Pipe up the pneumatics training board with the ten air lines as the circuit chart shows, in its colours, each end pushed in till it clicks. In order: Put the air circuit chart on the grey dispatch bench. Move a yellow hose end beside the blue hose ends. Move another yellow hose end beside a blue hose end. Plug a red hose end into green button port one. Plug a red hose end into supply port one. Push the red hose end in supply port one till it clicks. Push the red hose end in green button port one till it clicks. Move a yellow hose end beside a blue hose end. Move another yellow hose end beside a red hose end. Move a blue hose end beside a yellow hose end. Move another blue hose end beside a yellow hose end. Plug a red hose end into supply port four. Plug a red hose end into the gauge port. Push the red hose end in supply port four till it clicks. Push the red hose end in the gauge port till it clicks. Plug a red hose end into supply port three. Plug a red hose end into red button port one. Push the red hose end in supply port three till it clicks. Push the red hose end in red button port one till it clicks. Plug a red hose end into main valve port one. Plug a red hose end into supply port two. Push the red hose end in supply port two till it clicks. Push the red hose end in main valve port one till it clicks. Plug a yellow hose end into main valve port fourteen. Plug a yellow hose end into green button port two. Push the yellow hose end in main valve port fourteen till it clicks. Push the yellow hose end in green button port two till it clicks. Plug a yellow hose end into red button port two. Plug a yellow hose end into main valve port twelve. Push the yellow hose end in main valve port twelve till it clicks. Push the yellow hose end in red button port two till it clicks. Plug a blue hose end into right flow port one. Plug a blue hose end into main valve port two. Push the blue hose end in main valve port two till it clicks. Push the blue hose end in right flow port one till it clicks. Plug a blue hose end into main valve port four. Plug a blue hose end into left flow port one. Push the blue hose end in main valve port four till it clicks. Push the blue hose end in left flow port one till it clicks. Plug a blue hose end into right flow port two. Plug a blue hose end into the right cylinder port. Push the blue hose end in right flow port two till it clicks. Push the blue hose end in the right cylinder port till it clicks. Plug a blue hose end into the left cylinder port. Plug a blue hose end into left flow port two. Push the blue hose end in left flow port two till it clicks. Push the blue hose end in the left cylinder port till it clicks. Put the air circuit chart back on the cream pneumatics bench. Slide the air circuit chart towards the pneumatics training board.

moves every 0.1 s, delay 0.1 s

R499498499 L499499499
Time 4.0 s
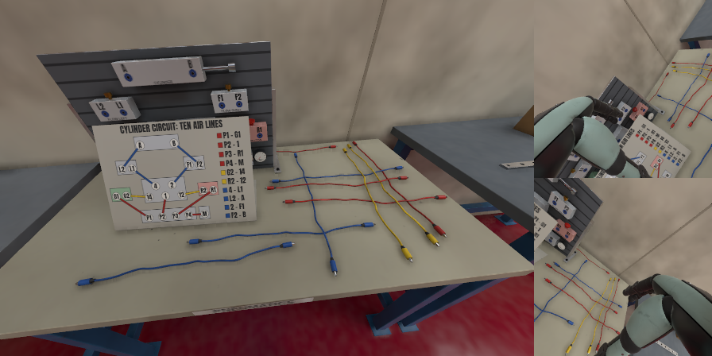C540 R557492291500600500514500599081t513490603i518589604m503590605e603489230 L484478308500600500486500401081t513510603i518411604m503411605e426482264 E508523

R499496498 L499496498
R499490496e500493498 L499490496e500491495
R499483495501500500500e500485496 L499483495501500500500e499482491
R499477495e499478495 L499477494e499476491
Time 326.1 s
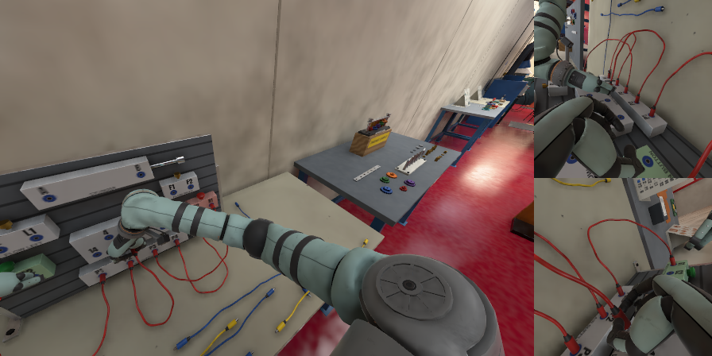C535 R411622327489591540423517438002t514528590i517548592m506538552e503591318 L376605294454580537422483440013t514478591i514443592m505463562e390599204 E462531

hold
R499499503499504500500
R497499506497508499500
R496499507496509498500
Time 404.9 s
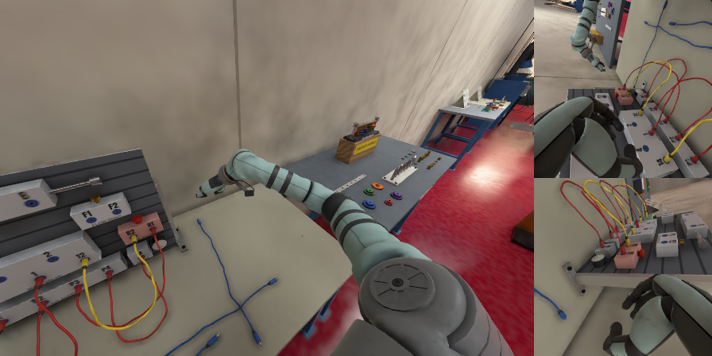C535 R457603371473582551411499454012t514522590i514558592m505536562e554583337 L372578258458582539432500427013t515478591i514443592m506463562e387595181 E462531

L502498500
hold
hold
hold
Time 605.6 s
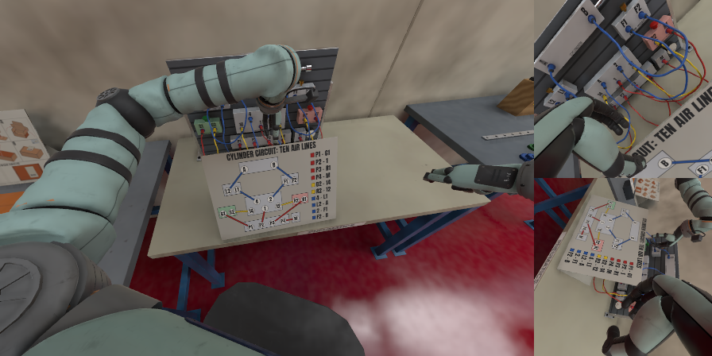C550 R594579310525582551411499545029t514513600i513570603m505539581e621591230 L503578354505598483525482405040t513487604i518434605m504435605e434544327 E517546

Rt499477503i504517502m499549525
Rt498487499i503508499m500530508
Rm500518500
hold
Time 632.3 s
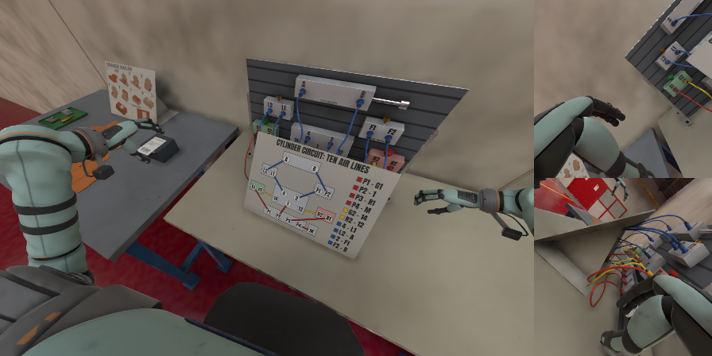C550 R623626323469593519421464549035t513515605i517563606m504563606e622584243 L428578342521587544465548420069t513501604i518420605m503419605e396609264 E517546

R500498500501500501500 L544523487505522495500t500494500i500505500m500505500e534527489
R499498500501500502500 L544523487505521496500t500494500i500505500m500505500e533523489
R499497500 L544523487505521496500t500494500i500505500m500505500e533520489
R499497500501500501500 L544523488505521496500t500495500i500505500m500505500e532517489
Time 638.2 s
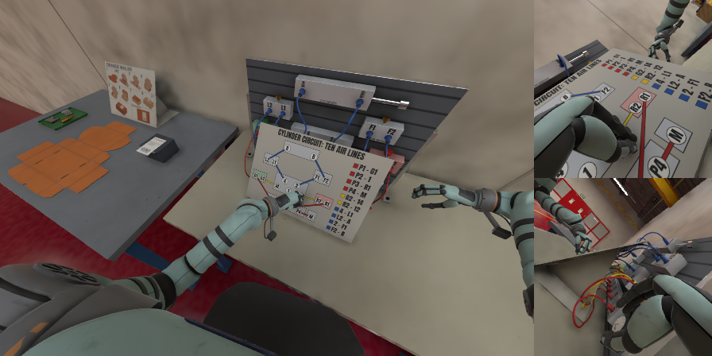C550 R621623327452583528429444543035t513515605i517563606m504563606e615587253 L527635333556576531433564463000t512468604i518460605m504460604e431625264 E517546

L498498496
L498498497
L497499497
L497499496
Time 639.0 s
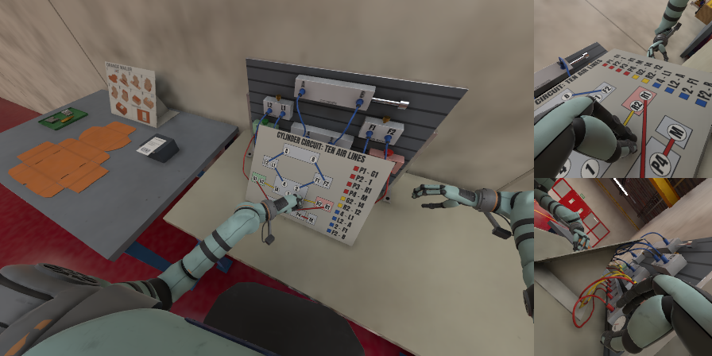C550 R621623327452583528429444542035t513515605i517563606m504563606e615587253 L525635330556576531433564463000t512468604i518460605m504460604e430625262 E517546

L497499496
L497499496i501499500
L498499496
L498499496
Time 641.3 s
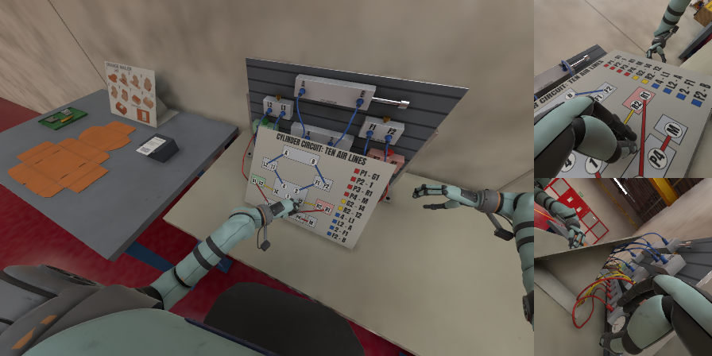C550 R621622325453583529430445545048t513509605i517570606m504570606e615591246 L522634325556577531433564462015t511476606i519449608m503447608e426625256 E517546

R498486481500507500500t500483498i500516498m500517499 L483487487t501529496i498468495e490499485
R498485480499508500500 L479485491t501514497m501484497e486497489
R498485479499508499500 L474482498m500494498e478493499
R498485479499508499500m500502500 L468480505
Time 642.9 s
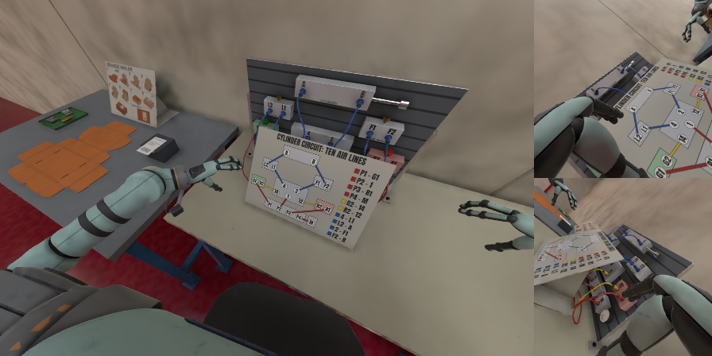C550 R620600293476588541456452576081t513489603i517585605m504589605e618594194 L468600337556577531433564462081t512511603i518412605m503411605e380591262 E517546

R500496496 L493495502
R500498499500500500500 L498498500
hold
hold
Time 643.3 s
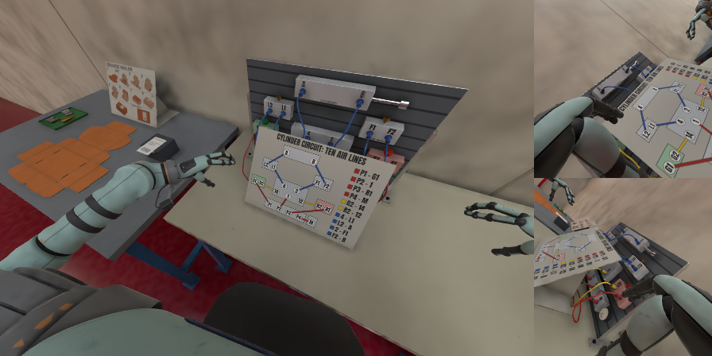C550 R620599292477588541457453577081t513489603i517586605m504589605e618593193 L465598338556577531433564462081t512511603i518412605m503411605e380591262 E517546

hold
hold
R500498498
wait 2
R500499499
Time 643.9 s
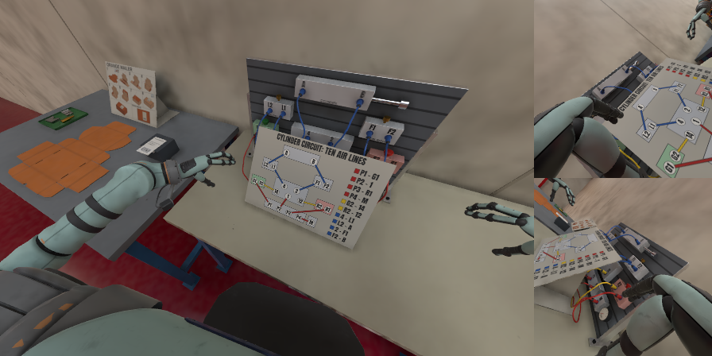C550 R620599291477588541457453577081t513489603i517586605m504589605e618593193 L465598338556577531433564462081t512511603i518412605m503411605e380591262 E517546

hold
hold
hold
hold
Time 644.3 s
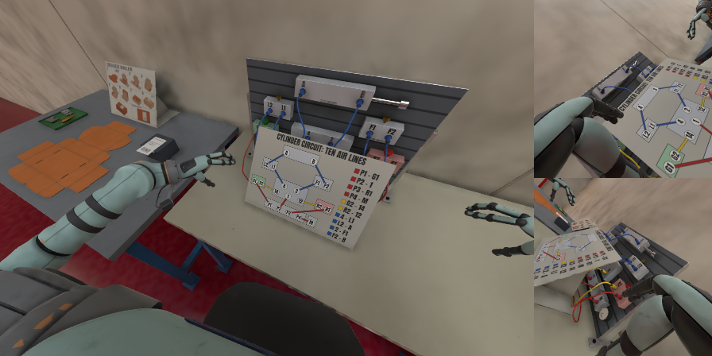C550 R621599291477588541457453577081t513489603i517586605m504589605e618593193 L465599338556577531433564462081t512511603i518412605m503411605e380591262 E517546

hold
hold
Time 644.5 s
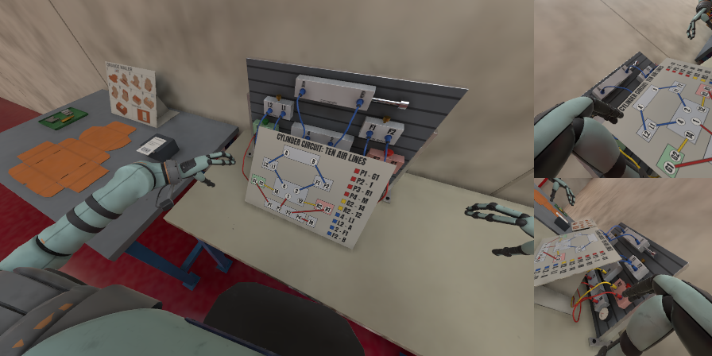C550 R621599291477588541457453577081t513489603i517586605m504589605e618593193 L465599338556577531433564462081t512511603i518412605m503411605e380591262 E517546

hold
hold
hold
hold
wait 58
done
